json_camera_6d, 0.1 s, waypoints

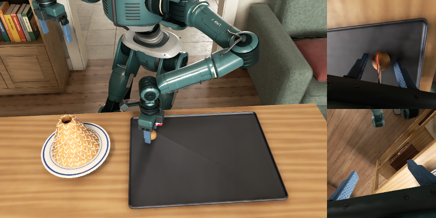R -394 -276 1046, 0 69 72, 86 37 -36, 110. L -45 84 1005, -1 70 72, 27 -69 67, 58. Base. Camera 802, 0 -69 -72
{"right": {"position": [-0.394, -0.276, 1.046], "rotation": [0.517, -0.617, 0.593, 0.856, 0.373, -0.359], "gripper": 0.110}, "left": {"position": [-0.045, 0.084, 1.005], "rotation": [-0.962, -0.200, 0.185, 0.272, -0.688, 0.672], "gripper": 0.058}, "base": [0.000, 0.000, 0.000]}

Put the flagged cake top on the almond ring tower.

{"right": {"position": [-0.394, -0.276, 1.046], "rotation": [0.517, -0.617, 0.593, 0.856, 0.373, -0.359], "gripper": 0.110}, "left": {"position": [-0.045, 0.084, 1.004], "rotation": [-0.962, -0.201, 0.184, 0.272, -0.686, 0.675], "gripper": 0.033}, "base": [0.000, 0.000, 0.000]}
